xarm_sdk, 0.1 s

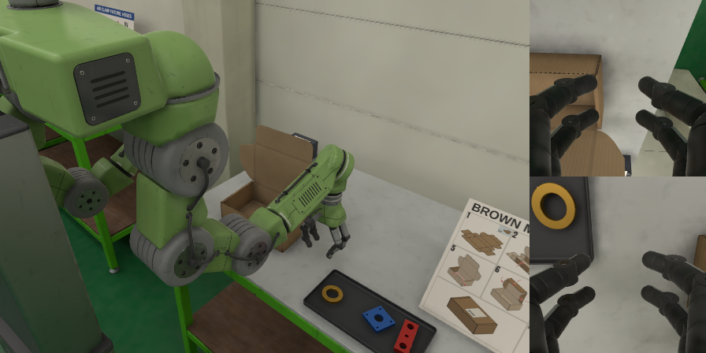R 488 -246 890, -3 1 -100, 5 100 0, 46, tips 18 -32 147, 18 30 146, -18 31 146, -18 -31 146. L 436 150 979, 25 0 -97, 0 100 0, 37, tips 18 26 147, 18 -27 147, -18 -26 147, -18 26 146. Base. Camera -230 -597 1614, 67 51 -54, 61 -79 0
right.set_servo_cartesian([488.5, -245.6, 889.9, 179.7, -1.7, 177.2])
right.set_gripper_position(310)
right.move_thumb(18.1, -31.8, 146.5)
right.move_index(18.4, 30.2, 146.3)
right.move_middle(-18.4, 30.8, 146.0)
right.move_ring(-18.4, -31.1, 146.2)
left.set_servo_cartesian([436.2, 150.4, 978.6, -180.0, 14.4, -179.9])
left.set_gripper_position(246)
left.move_thumb(17.9, 26.0, 146.6)
left.move_index(18.4, -26.6, 146.6)
left.move_middle(-18.4, -26.2, 146.7)
left.move_ring(-18.4, 26.4, 146.5)
base.move(0.0, 0.0, 0.0)

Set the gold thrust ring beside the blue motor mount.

right.set_servo_cartesian([462.4, -290.6, 874.3, 179.8, -3.3, 177.2])
right.set_gripper_position(358)
right.move_thumb(18.1, -34.5, 147.1)
right.move_index(18.4, 34.8, 147.0)
right.move_middle(-18.4, 34.1, 146.7)
right.move_ring(-18.4, -34.3, 146.9)
left.set_servo_cartesian([434.6, 150.1, 979.3, -180.0, 14.3, -179.9])
left.set_gripper_position(245)
left.move_thumb(18.0, 25.4, 146.6)
left.move_index(18.4, -26.9, 146.3)
left.move_middle(-18.4, -26.1, 146.5)
left.move_ring(-18.4, 26.9, 146.4)
base.move(0.1, -0.1, 0.0)
